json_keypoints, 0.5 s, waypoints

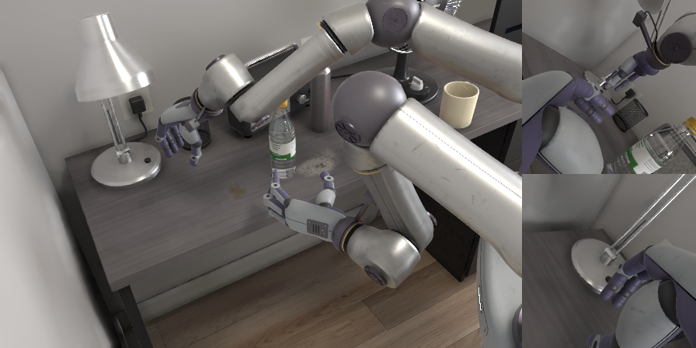R 757 -78 95, 8 1 -100, 97 -24 8, 44, tips 16 21 137, 25 82 138, 5 82 138, -15 82 134. L 485 -57 102, 39 -92 -7, -92 -39 0, 80, tips 17 -3 137, 27 -100 138, 5 -99 138, -16 -100 134. Camera 273 655 745, 29 -71 -64, -94 -33 -7
{"right": {"points": [746.8, -79.9, 214.2, 725.8, -70.8, 92.2, 787.7, -86.0, 97.1], "thumb": [16.2, 21.5, 136.6], "index": [25.3, 81.8, 137.7], "middle": [5.5, 81.9, 137.7], "ring": [-14.6, 82.5, 133.6]}, "left": {"points": [437.9, 53.0, 110.8, 439.0, -76.8, 102.4, 531.0, -37.4, 102.4], "thumb": [16.5, -2.9, 136.7], "index": [26.9, -99.5, 138.0], "middle": [5.5, -99.5, 137.7], "ring": [-16.2, -100.2, 133.5]}}

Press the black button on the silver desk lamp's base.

{"right": {"points": [746.8, -79.8, 214.3, 725.7, -70.7, 92.2, 787.8, -86.0, 97.2], "thumb": [16.5, 21.6, 136.3], "index": [25.7, 81.8, 137.6], "ring": [-15.0, 82.5, 133.6]}, "left": {"points": [422.3, 63.1, 111.0, 427.7, -66.6, 102.7, 518.7, -23.9, 102.6], "thumb": [16.5, -2.1, 136.7], "index": [27.1, -99.7, 138.0], "middle": [5.5, -100.2, 137.7], "ring": [-16.4, -100.4, 133.5]}}
